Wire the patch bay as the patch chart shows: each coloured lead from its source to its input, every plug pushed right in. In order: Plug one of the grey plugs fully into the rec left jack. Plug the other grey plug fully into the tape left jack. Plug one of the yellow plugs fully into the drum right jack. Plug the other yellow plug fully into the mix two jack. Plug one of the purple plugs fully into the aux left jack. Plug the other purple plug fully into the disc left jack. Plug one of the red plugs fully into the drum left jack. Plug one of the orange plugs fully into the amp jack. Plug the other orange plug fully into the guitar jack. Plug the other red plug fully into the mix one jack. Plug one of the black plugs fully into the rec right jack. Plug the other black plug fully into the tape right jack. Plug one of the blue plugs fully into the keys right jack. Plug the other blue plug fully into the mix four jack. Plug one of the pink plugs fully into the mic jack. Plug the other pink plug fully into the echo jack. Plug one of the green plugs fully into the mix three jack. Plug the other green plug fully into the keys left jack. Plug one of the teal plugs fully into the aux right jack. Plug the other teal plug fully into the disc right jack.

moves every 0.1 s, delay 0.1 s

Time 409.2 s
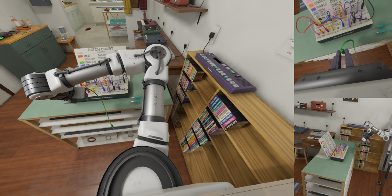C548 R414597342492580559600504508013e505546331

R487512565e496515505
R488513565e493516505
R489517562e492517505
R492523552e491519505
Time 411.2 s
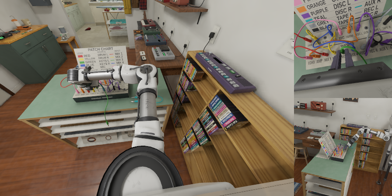C548 R406621386492580560599500513013e498565336

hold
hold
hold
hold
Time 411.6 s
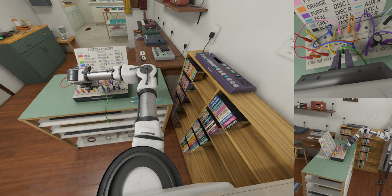C548 R406621386492580560599500513013e498565336

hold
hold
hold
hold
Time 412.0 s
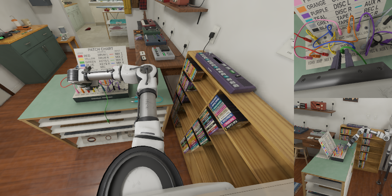C548 R406621386492580560599500513013e498565336

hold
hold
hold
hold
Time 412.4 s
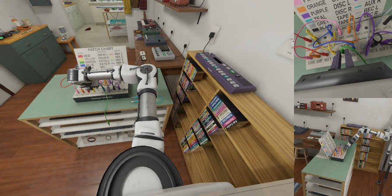C548 R406621386492580560599500513013e498565336

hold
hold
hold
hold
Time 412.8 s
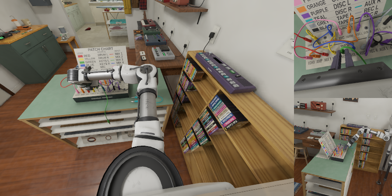C548 R406621386492580560599500513013e498565336

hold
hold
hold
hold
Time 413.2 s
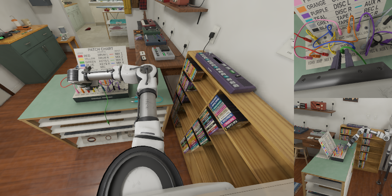C548 R406621386492580560599500513013e498565336

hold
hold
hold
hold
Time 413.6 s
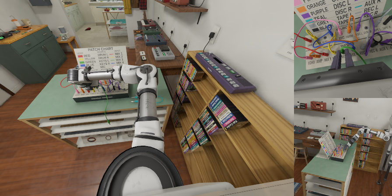C548 R406621386492580560599500513013e498565336

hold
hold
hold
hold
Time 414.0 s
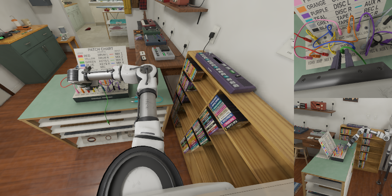C548 R406621386492580560599500513013e498565336

R500500501
R499502502501500500500
R498504503502500500500
R498505503502500500500
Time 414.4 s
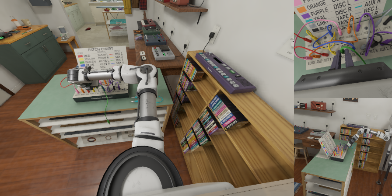C548 R405621386492579560599500513013e498566337

R499504503
R500503503
R501503503
R500503503
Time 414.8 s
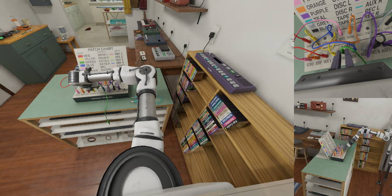C548 R405623388492578561599500512013e497567337

R500503502
R500504501
R500505499
R500506499
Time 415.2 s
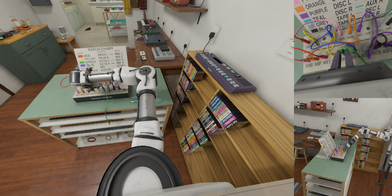C548 R405624388492578562599500513013e497567337

R500506500
R500506500
R500506500
R500507500
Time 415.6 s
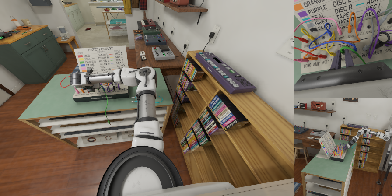C548 R405626388492578562599500512013e497569337

R500508500
R500509500
R500508500
R500510500
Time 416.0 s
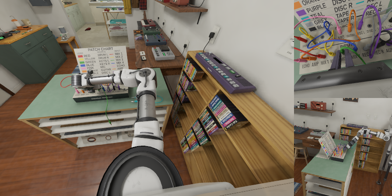C548 R405628388492578562599500512013e497570337

R500513500e500501500
R500515500e500502500
R500515500
R500513500
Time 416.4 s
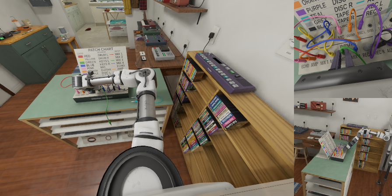C548 R405630389492578562599500513013e497570337

R500510499
hold
hold
hold
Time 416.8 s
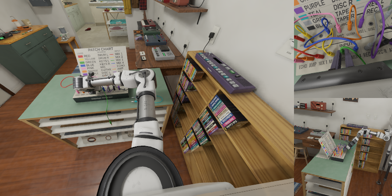C548 R405632389492578563599500512013e497571337

hold
R500504500499500500500
R500500500500500500510
R500500500500500500508
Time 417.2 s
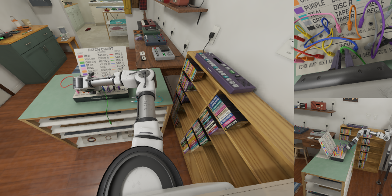C548 R405631389492577563599500512013e497571337

hold
hold
hold
hold
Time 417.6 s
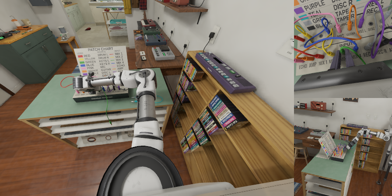C548 R405631388492577563599500512021e497571337

R500499500
R501495497
R501489493
R502477485
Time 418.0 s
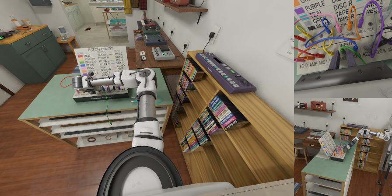C548 R405629387492577563599500512021e498570337

R504467476500500500509e508478497
R507461465500499500500e511474496
R510463456499498500500e514475495
R516475448499497499500e519481495
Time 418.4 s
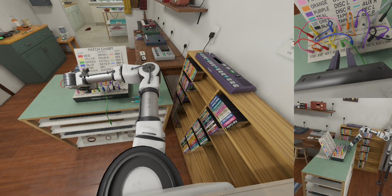C548 R408614373491578562599501514021e503561335

R521491444499496499500e521488495
R523510446499496499500e520498497
R522526452499497500500e514507499
R519544462499498500500e508518502
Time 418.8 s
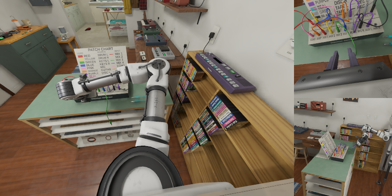C548 R415615353488578561598500519030e509558334

R515556471e501526504
R512563480e497533505
R509565485499501500500e494535505
R507566489499502500500e491539504
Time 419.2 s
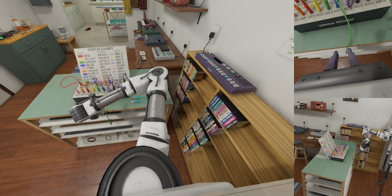C548 R422642342488578561598500520030e510572336

R505566491499503500500
R505564493500504500500e487541500
R504559494500504500500e488535499
R503545497500503500500e491527498
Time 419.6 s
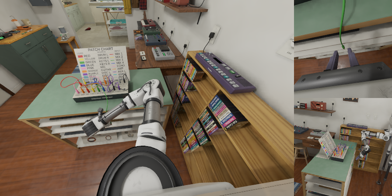C548 R423666339491579561599500515030e506585336

R502530498499502500500e494520497
R501515499e498508499
Re499503499
R500500500
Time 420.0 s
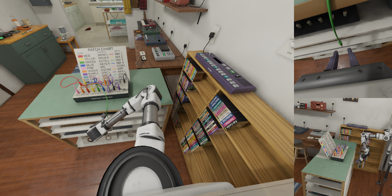C548 R424677338492579561599500513030e503593336

hold
hold
R499504502
R497508504
R495515507
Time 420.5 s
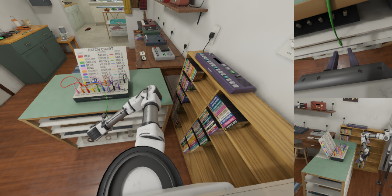C548 R424678339492579561599500513030e503595335

R493520510e492509499
R493521513e492508499
R494519514e493509498
R496514514e498505499
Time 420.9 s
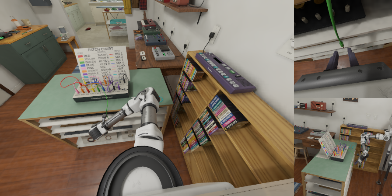C548 R422685342492579561599500513030e501597335

R497510512
R498506508
R499503504
R500501501
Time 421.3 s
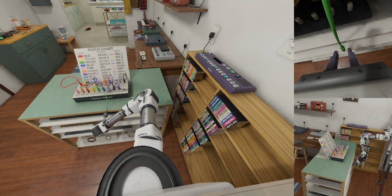C548 R420690347492579561599500513030e500599335

hold
R500500500500500500470
hold
R500500500
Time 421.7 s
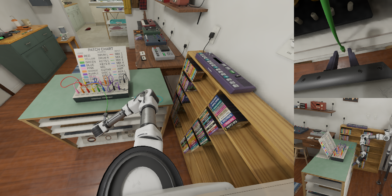C548 R420690348492579561599500513025e500600335

hold
hold
hold
hold
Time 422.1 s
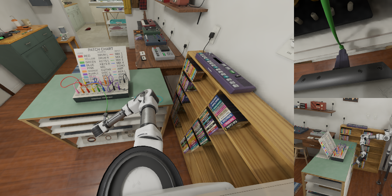C548 R420690348492579561599500513000e500600335

hold
hold
hold
hold
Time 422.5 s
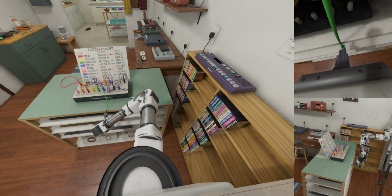C548 R420690348492579561599500513000e500600335

hold
R500500500500500500530
hold
hold
hold
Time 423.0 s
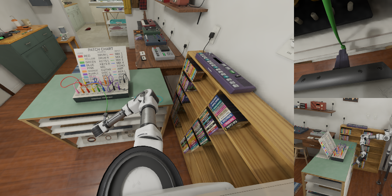C548 R420690348492579561599500513000e500600335

hold
hold
hold
hold
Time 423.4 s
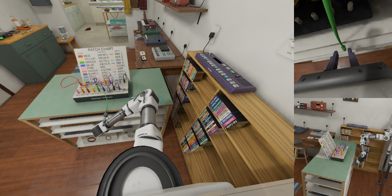C548 R420690348492579561599500513030e500600335

hold
R500497498
R501493495
R501487491
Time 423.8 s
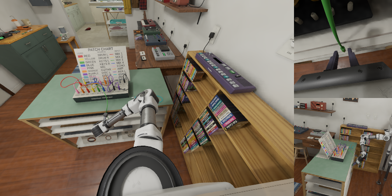C548 R420690347492579561599500513030e500599335

R502482487e501491502
R502478485e501490502
R502478485e501490502
R502483488e501491502
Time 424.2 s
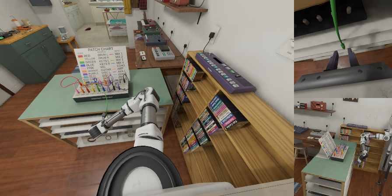C548 R421683342492579561599500513030e501596335

R502488492
R501494496
hold
R500500500
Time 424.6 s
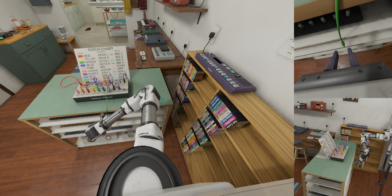C548 R421677339492579561599500513030e501593336

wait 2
R499504503
R499510505
R499518509
R498523513
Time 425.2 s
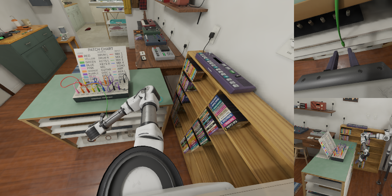C548 R421679340492579561599500513030e501595336

R498524516501500500500e497510498
R498522516e496506499
R498517516
R498512513
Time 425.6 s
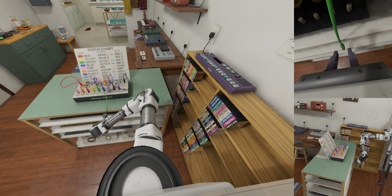C548 R421689346493579561599500513030e500599335

R499506509
R499503505
hold
hold
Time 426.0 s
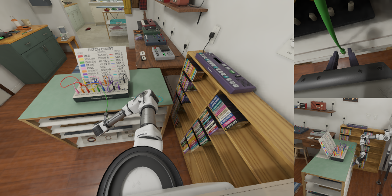C548 R420692350492579561599500513030e500600334

R500500500500500501470
hold
hold
hold
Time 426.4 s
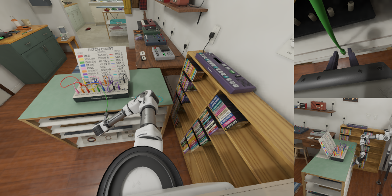C548 R420692350492578561599501513030e500601334

hold
hold
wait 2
R500496497
R501490493
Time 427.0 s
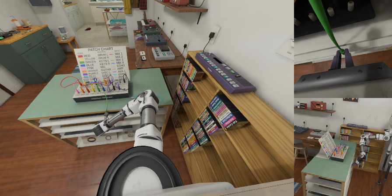C548 R420692350492578561599501513013e500601334

R501478490500501499500e501488503
R501467488499501499500e501481504
R499453489499501500500e503473505
R498444492499502500500e505469505
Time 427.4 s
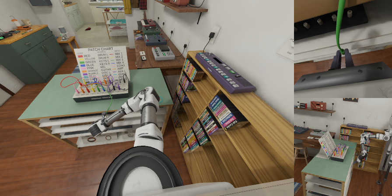C548 R420681346493579561599500512013e501596335

R496437495498503499500e504468504
R496435496498503499500e504466503
R495434497e502466502
R494434498499502500500
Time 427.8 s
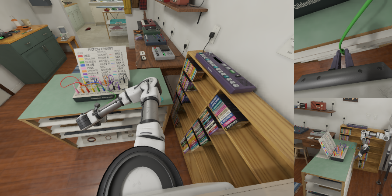C548 R418651343495580559600500508013e503579337

R493433500e501466499
R493434502499501499500e500464498
R492434503e496464496
R491435505500501500500e495468495
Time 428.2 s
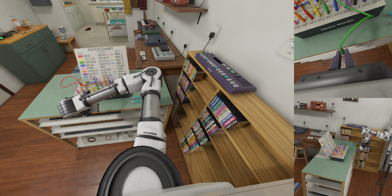C548 R416626343496581558600500507013e503568337

R489436508500501500500e494471495
R486437511e491471494
R482441518e487474494
R478447525501500500500e484478494
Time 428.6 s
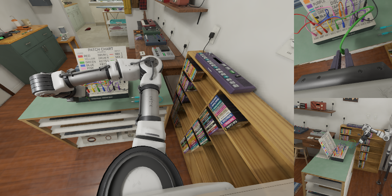C548 R411599347496582558600500506013e501555334

R474460536e480486496
R470474544502499500500e476492497
R469488552502498500500e474500499
R469499557502498501500e473507500
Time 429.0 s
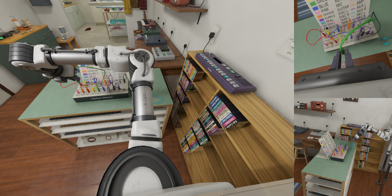C548 R400584363496581558600500507013e492548332

R471507560503498501500e472513501
R474511561503498501500e471514500
R478516560503497501500e472517500
R482522557503497501500e474518499
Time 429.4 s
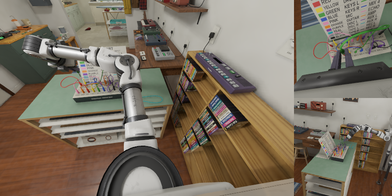C548 R388587388495580560600500509013e480552332

R487533546503498501500
R491543532503498500500
R496552517
R498553506e501526504
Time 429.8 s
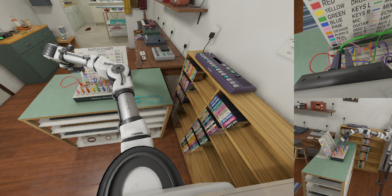C548 R384601405493578562599500512013e470561332

R500547501e504520503
R500536499
R500524500
R500515500
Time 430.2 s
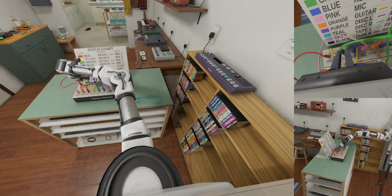C548 R383619406492578562599500512013e471571334

R500507500
hold
hold
hold
